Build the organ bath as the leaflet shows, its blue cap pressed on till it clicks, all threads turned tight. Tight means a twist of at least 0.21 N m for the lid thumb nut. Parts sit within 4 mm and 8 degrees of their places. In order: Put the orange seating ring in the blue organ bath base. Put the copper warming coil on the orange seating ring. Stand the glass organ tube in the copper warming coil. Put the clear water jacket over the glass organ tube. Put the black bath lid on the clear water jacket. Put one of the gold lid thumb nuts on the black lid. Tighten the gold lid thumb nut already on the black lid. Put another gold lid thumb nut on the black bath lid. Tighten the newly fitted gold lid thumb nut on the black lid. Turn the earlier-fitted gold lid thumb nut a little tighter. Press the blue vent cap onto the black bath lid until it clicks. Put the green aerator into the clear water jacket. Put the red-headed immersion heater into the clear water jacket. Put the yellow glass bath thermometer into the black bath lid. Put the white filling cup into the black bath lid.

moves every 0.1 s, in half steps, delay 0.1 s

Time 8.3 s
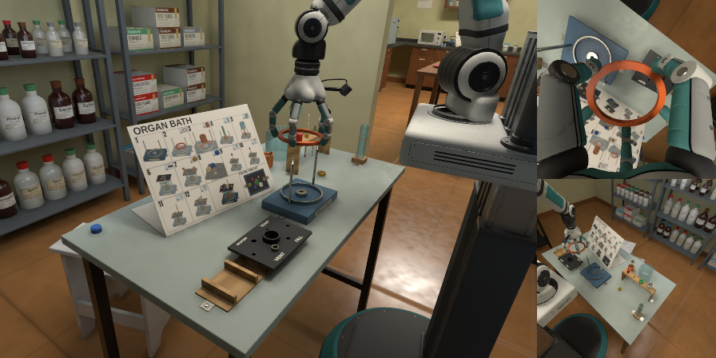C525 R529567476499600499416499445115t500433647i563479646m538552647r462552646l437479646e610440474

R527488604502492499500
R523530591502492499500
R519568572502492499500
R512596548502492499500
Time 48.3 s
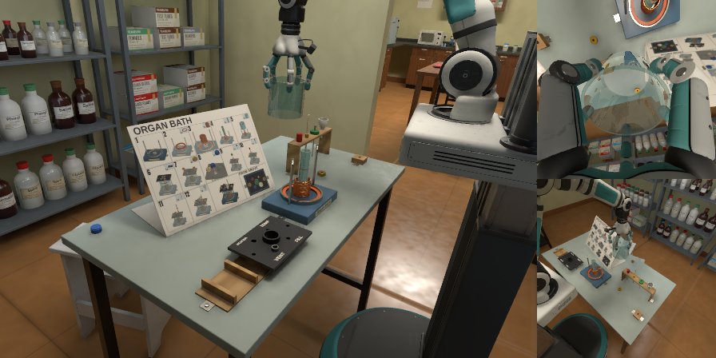C525 R522550542499600501403499523113t500433647i562479647m538551647r462551647l438479647e601444488

R528452404499486498500
R532454404497486500500
R536462403497486500500
R538488405500486500500
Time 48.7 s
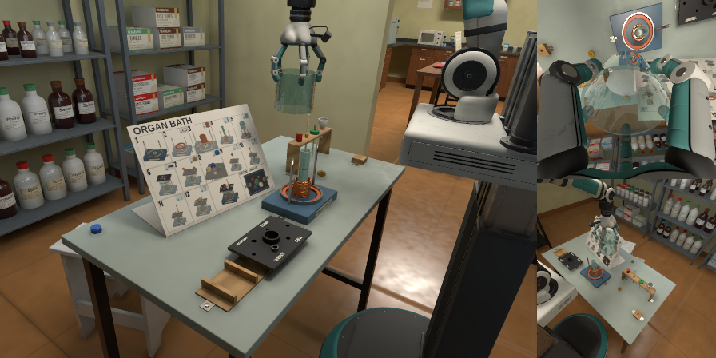C525 R528541521500600501401500513113t500433647i562479647m538551647r462551647l438479647e615440478

R535518408499486498500
R528554426497486500500
R518582450497486500500
R512600472497488500500
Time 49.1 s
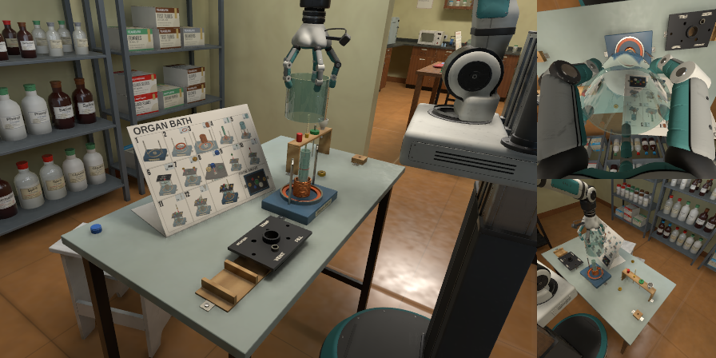C525 R535548503500600501400500502113t500433647i562479647m538551647r462551647l438479647e620439474

R506604488498492501500
R505600497
R503592500500498500500
R503586500
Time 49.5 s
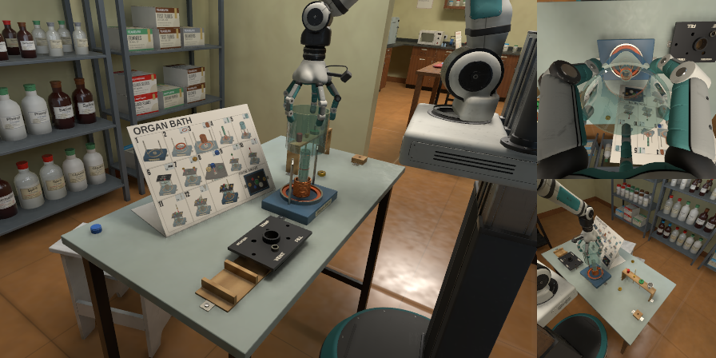C525 R535570500500600500400500497113t500433647i562479647m538551647r462551647l438479647e607441478

R503586500
R504586502
R504582502
R503568500
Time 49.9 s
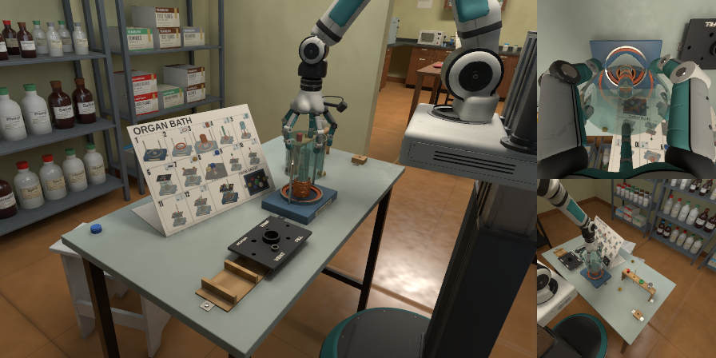C525 R535589500501600500400501497113t500433647i562479647m538551647r462551647l438479647e592446483

R503550500
R503524500
R503506500
hold
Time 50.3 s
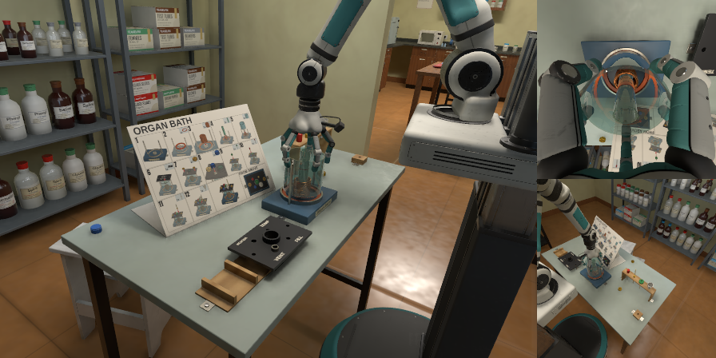C525 R535599500500600500400500497113t500433647i562479647m538551647r462551647l438479647e586449485

hold
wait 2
R502496503
hold
hold
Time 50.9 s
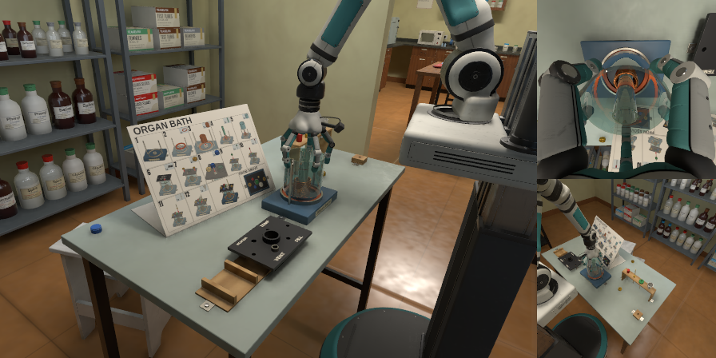C525 R535599501500600500400500497113t500433647i562479647m538551647r462551647l438479647e586449485

R504498502
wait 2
R501498502
R501502502
R501506502
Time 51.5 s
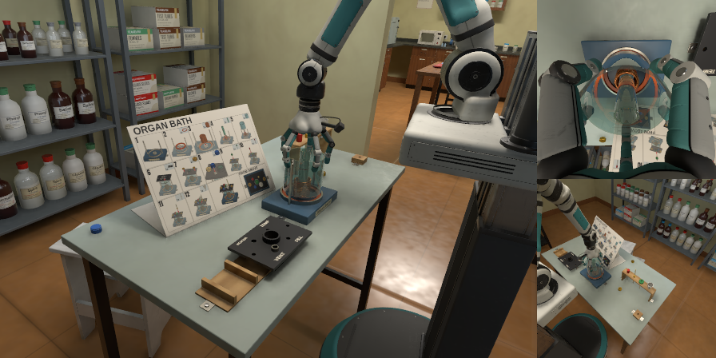C525 R535600501500600500400500497113t500433647i562479647m538551647r462551647l438479647e586450485

R503508500
R503506500
R503506500
R503506500
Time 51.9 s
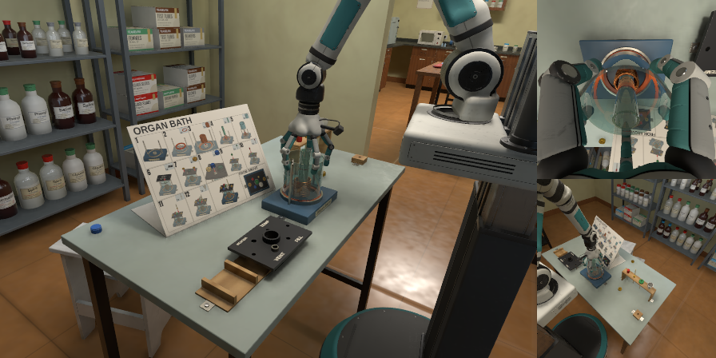C525 R535601501500600500400500497113t500433647i562479647m538551647r462551647l438479647e584451485

R503506500
R503504500
hold
hold
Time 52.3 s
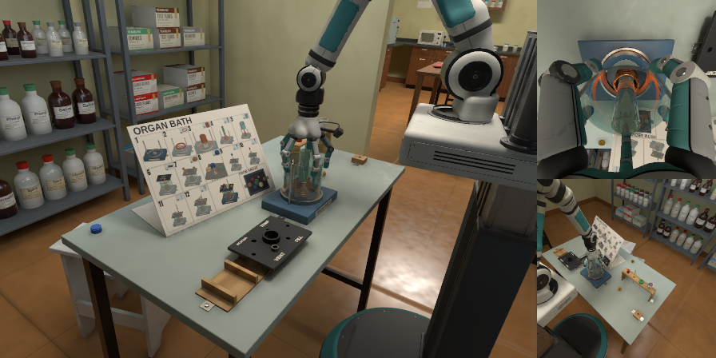C525 R535603501500600500400500497114t500433647i562479647m538552647r462551647l438479647e583451486

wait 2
R503500500t500506500i488505500m492490500r508491500l512505500
Rt500501500i500500501m500500501r500500501l500500501
Rt500499500i501500500m500501500r500501500l499500500
Rt500499500
Rt500499500i501500500m500500499r500500499l500500499
Rt500499500m501500500r500501500l499500500
Rt500495500i504499500m503504500r497504500l496499500
Rt500494500i506498500m505508500r495507500l493498500
Rt500496500i505499500m504506500r496506500l495499500
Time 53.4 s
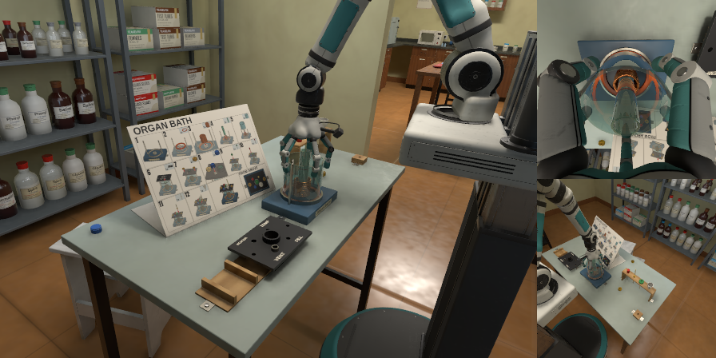C525 R535603501500600500400500497128t500427647i568477647m542558647r458557647l432477647e583451486

Rr498503500
Rm500501500
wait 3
R504484502
R504470502
